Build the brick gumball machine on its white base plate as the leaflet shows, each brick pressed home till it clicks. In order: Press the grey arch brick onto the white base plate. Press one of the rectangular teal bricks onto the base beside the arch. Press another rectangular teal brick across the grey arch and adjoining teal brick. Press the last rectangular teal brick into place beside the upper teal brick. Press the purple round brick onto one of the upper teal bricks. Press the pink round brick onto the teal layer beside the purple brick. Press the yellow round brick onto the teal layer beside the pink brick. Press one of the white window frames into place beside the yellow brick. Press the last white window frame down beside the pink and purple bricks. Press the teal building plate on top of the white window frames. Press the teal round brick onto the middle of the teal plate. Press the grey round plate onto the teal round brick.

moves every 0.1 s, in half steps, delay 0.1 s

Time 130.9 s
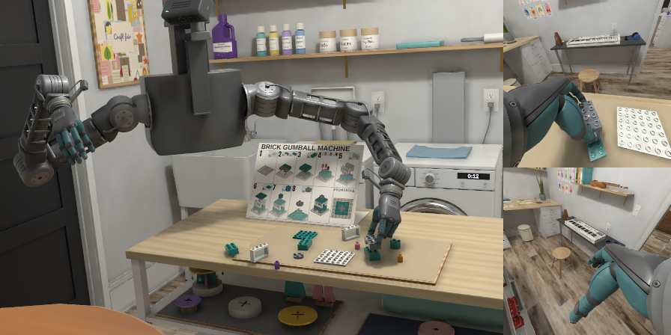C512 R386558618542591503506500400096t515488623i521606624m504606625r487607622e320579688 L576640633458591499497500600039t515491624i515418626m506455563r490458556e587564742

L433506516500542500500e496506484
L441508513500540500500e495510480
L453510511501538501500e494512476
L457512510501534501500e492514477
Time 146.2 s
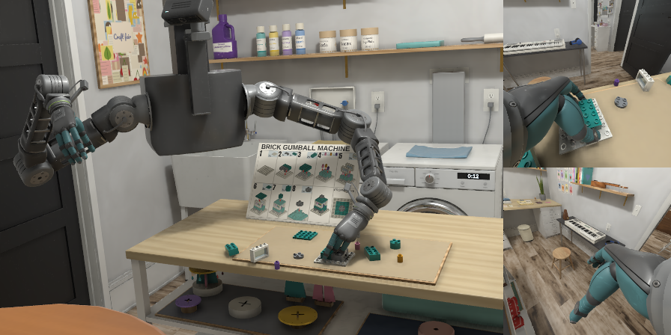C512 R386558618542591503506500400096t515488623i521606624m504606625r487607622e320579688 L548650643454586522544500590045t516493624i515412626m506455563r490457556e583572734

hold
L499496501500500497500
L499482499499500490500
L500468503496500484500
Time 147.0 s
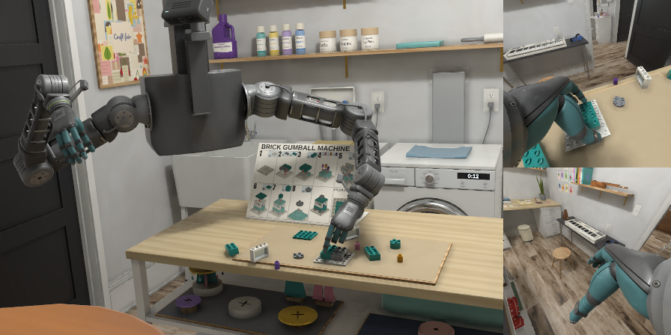C512 R386558618542591503506500400096t515488623i521606624m504606625r487607622e320579688 L549643646467592520543496590047t516496624i515411626m506456567r490459559e586565740

L510508532496502484500i500499500m500500505r500500504
L505516517497500491500
L500522511
L498530513i499501500
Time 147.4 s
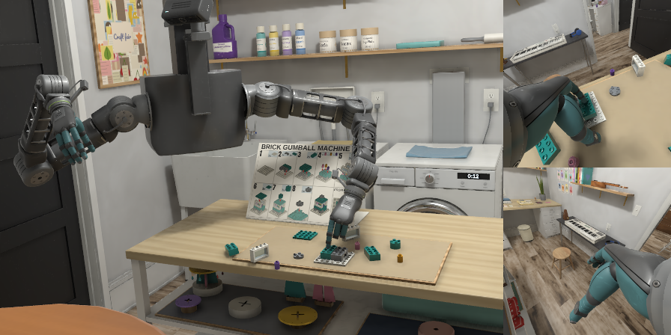C512 R386558618542591503506500400096t515488623i521606624m504606625r487607622e320579688 L552643651478596517543494590048t515496624i516410626m506457574r490460565e588561746

L497538517
L495544521
L492550524i497503500
L488552525
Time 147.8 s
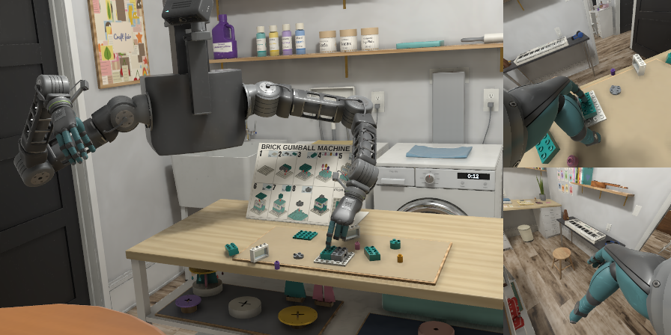C512 R387558618542591503506500400096t515488623i521606624m504606625r487607622e320579688 L553645652477596513543498590048t515496624i517408625m506457574r490460566e588561748

L488554525i496504501
L489550524i496505501
L491536517
L493520510i495506501
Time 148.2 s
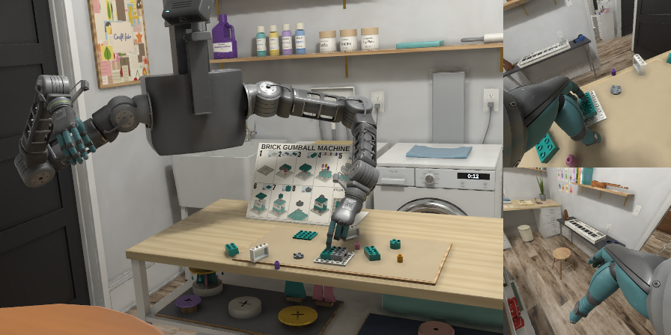C512 R387558618542591503506500400096t515488623i521606624m504606625r487607622e320579688 L553645652475596510542501591049t515496624i517408625m506457574r490460566e588562749

L494502503i495507501
L499492499
L501494499i498506501
Li501500500
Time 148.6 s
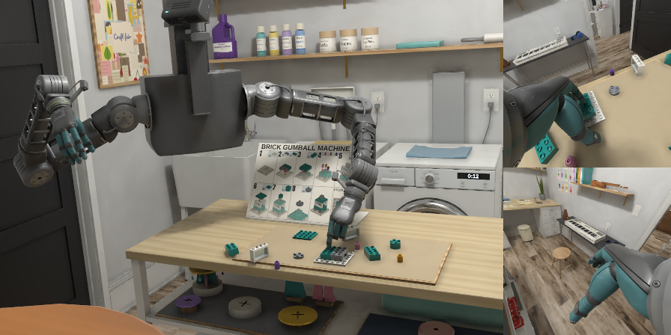C512 R386558618542591503506500400096t515488623i521606624m504606625r487607622e320580688 L552644652477596515543496590046t515496624i512413625m506457574r490460566e588562748

Li502497500
hold
L500500500501502499500t500496500i502501500
L497492500501506499500t500488500i501509500
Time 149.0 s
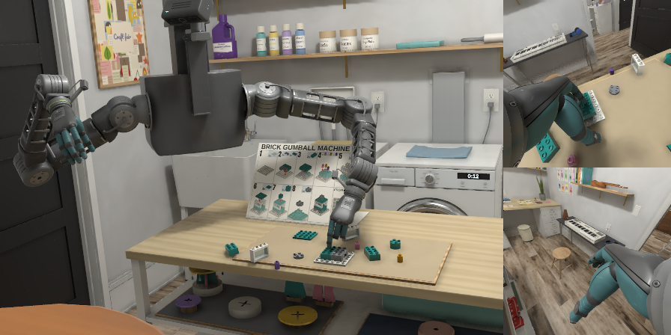C512 R386558618542591503506500400096t515488623i521606624m504606625r487607622e320579688 L552644652478596518543493590047t515496624i514412626m506457574r490460566e588562747

L490480501503512500500t500488500i501510500
L466476504504518502500t500496500i500505500e501494483
L440478506506524503500t500494499i500506499m500500499
L413480510506530503500t500501500i500503500m500499500
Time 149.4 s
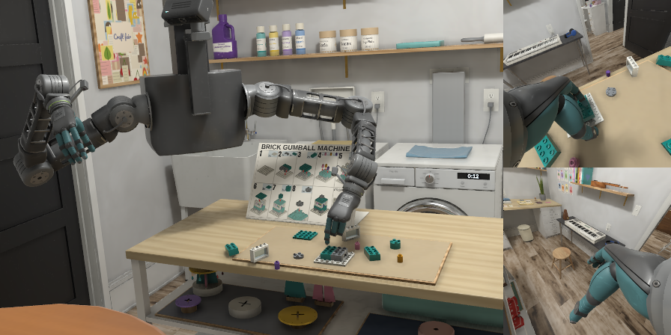C512 R386558618542591503506500400096t515488623i521606624m504606625r487607622e320579688 L550641653480596521550492586032t515485624i515421626m506457574r490460566e588561745

L399484512506532503500t500498500
L391488514507530502500t501491499i501511498m500500499r500499499
L389490513507528502500t500498500i500501500m500500501r500500501
L389492513504528502500m500500501r500500501e486514444
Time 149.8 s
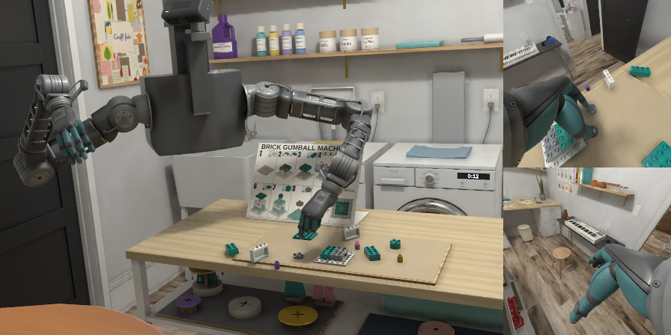C512 R386558618542591503506500400096t515488623i521606624m504606625r487607622e320579688 L531637655483594529566489574026t515482624i515426625m506456574r490460565e587563738

L389496513504528502500
L389502513506528503500i500498500
L389508513506528503500
L391512514506528503500
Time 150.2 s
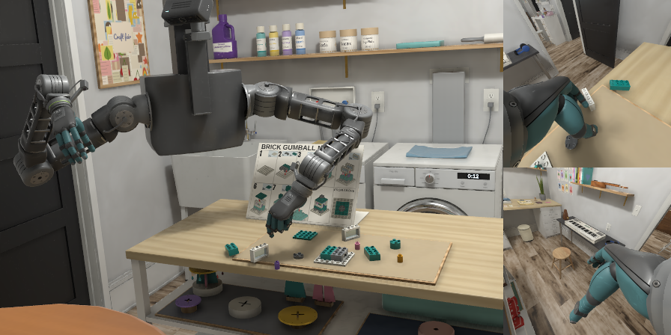C512 R386558618542591503506500400096t515488623i521606624m504606625r487607622e320579688 L509636658488593535580488559027t515482624i515425626m506456574r490460566e583567727

L391514514506528503500e457530425
L398514513507530502500e453526423
L409516511506530503500e450524429
L426518511504526502500
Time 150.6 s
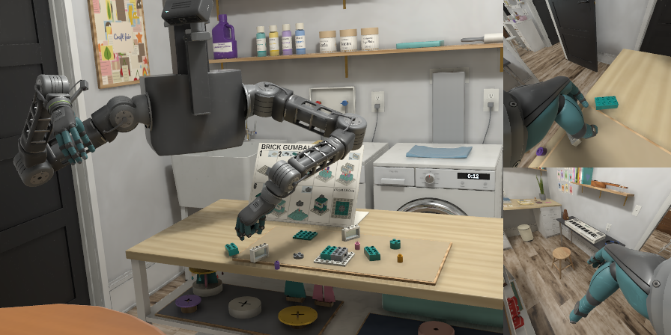C512 R386558618542591503506500400096t515488623i521606624m504606625r487607622e320579688 L487639661495591541590487542027t515482624i515424625m506456574r490460566e575573712

L441524513504520502500
L461524511503516500500
L483522508501512501500
L497514503501508501500
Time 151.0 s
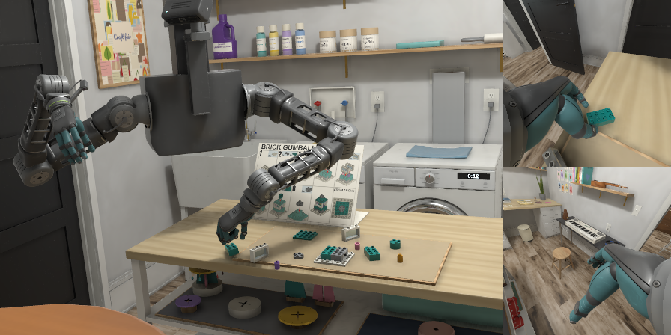C512 R386558618542591503506500400096t515488623i521606624m504606625r487607622e320579688 L475643664501590544595487526027t515482624i515424625m506456574r490460566e566577702

hold
L500500500
hold
hold
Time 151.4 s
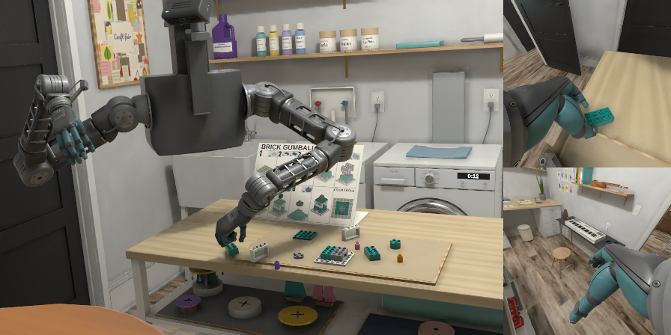C512 R386558618542591503506500400096t515488623i521606624m504606625r487607622e320579688 L474644664502590544596487523027t515482624i515424625m506456574r490460566e565579702

L498510510499498501500
L496520520499496501500
L495530527500494500500
L496530523500496500500
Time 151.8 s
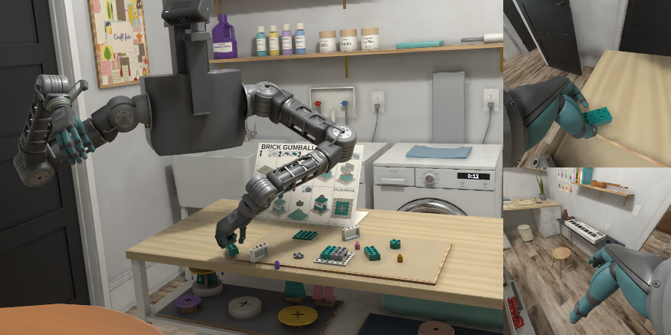C512 R386558618542591503506500400096t515488623i521606624m504606625r487607622e320579688 L474647667500590544596488525027t515482624i515424625m506456574r490460566e566579703

L497526517
L497518511
L497510506
hold
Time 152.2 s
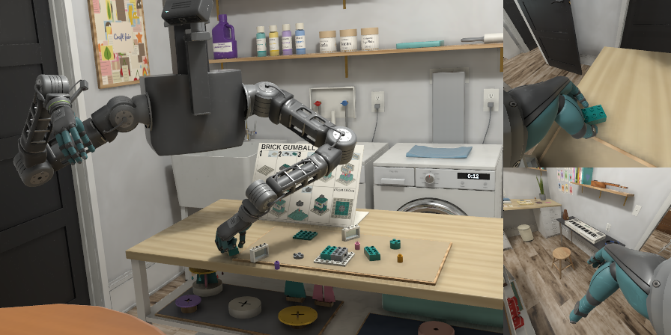C512 R386558618542591503506500400096t515488623i521606624m504606625r487607622e320579688 L473652670500590544596488526027t515482624i515424625m506456574r490460566e566582705

hold
hold
Lt500488500i500512500
hold
Lt500489500i500513500
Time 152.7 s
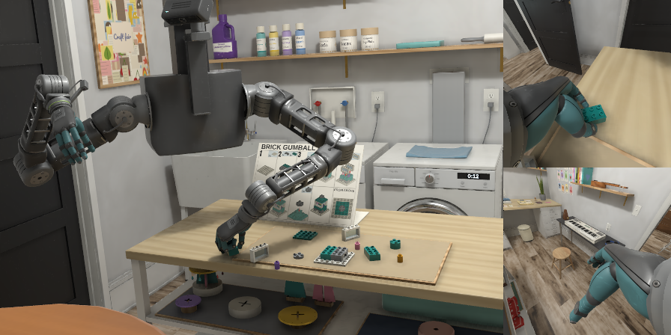C512 R386558618542591503506500400096t515488623i521606624m504606625r487607622e320579688 L473652670500590544596488526018t515476624i515430626m506456574r490460566e566582705

Lt500499499i500503499
Lt500494498i501508497m500500498r500500498
Lt501488496i502513495m500500497r500500497
L503490500500498500500t501486496m500500497r500500497
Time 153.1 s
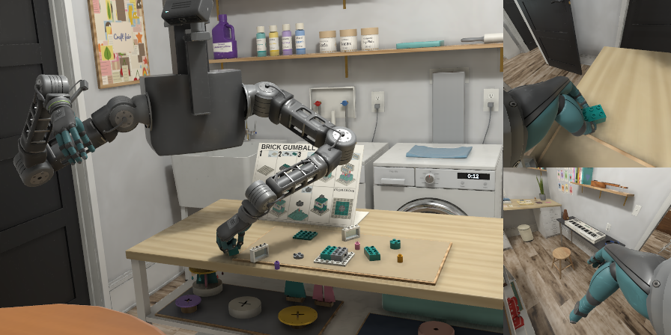C512 R386558618542591503506500400096t515488623i521606624m504606625r487607622e320579688 L473652670500590544596488526016t515476624i515433625m506456573r490460565e566582705

L503474500500494503500t502485497i502513497m500500497r500500497
L514454495500488503500m500500497r500500497
L536440489500482503500m500500497r500500497
L569442480500476503500i502514496m500500497r500500497e549460547
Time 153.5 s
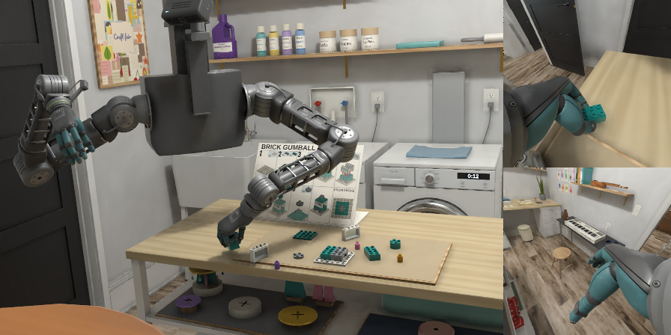C512 R386558618542591503506500400096t515488623i521606624m504606625r487607622e320579688 L475646669496590544594489531015t515474624i515433625m506456569r490460561e568580707

L594456472500470506500e553460563
L610474469501468507500t501487496m500500497r500499497e548464570
L615482465501470507500
L617488465500472506500m500500497
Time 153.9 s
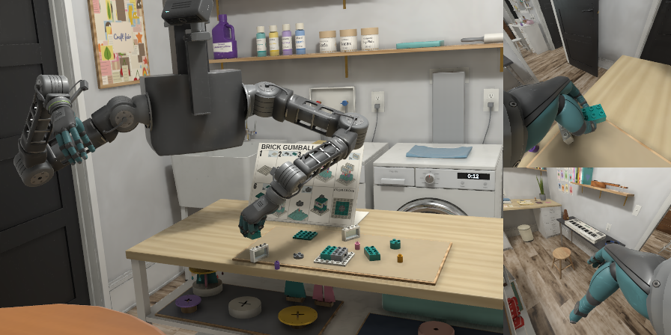C512 R386558618542591503506500400096t515488623i521606624m504606625r487607622e320579688 L493638664484589542586492550015t515474624i516433625m507456566r490459558e578573719

L619492463500472506500r500499499
L617498465500472506500
L617502465501472504500t501486497m500499499r500498499
L617508465501472504500
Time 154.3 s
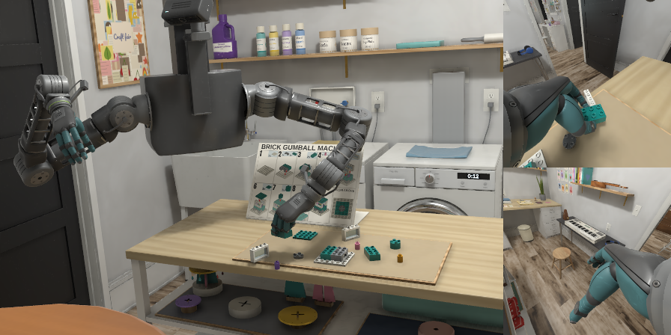C512 R386558618542591503506500400096t515488623i521606624m504606625r487607622e320579688 L516636656472589537575496566015t515475624i516433625m507456564r490458556e584569730

L617512465501472504500
L615514465500472506500e504496516
L607514469500470506500e504494510
L594514472498470504500
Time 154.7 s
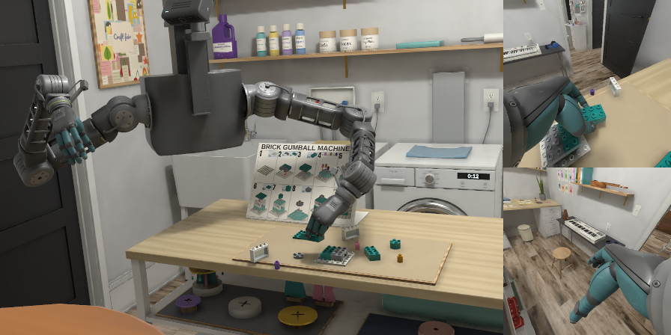C512 R386558618542591503506500400096t515488623i521606624m504606625r487607622e320579688 L539638649462587531561498579016t515475624i516433625m507455563r490457556e585568735

L577516477500474503500
L552516485500480503500
L524514491500486503500
L507510496499490501500
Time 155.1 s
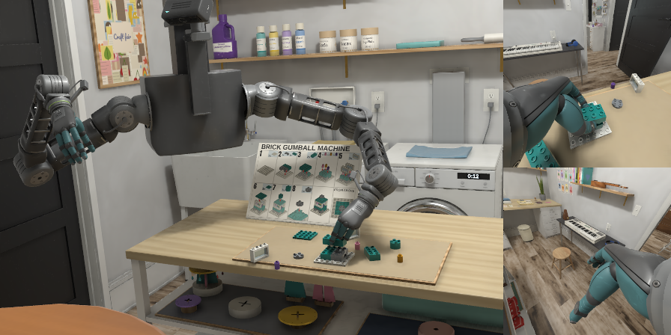C512 R386558618542591503506500400096t515488623i521606624m504606625r487607622e320579688 L553641645455586524547500588016t515475624i516433625m507455563r490457556e585568736

hold
L500500500500498500500
hold
hold
L499502501501500499500
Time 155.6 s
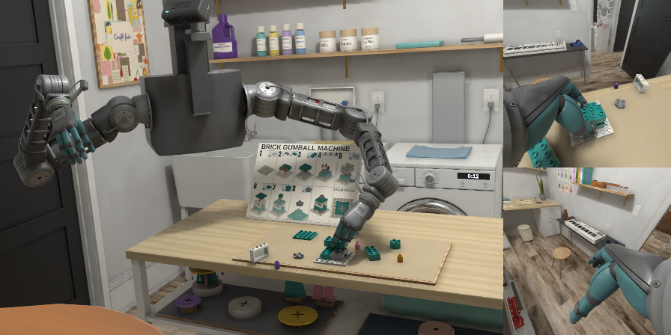C512 R386558618542591503506500400096t515488623i521606624m504606625r487607622e320579688 L553642644454586523544500590016t515475624i516433625m507455563r490457556e585568737

L497504500502498496500
L497506500
L499506499
L500506500
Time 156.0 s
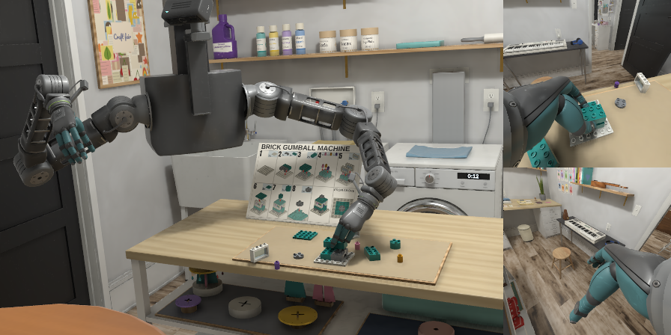C512 R386558618542591503506500400096t515488623i521606624m504606625r487607622e320579688 L553643644455586523543499590016t515475624i516433625m507455563r490457556e585568737

L500506500
hold
L501502501
L500500503
